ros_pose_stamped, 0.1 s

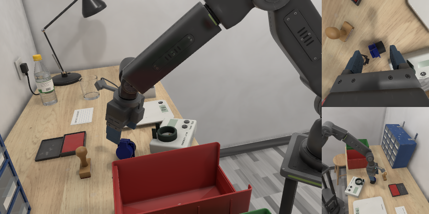R 486 203 92, 31 3 -95, 9 -100 0, 68. Camera 45 637 455, 52 -73 -45, -84 -54 -7
pose: {position: {x: 0.4859, y: 0.2033, z: 0.0918}, orientation: {x: -0.986, y: -0.045, z: -0.158, w: 0.006}}
gripper: {position: 0.0684}

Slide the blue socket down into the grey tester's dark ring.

pose: {position: {x: 0.4848, y: 0.2045, z: 0.0914}, orientation: {x: -0.976, y: 0.133, z: -0.169, w: -0.026}}
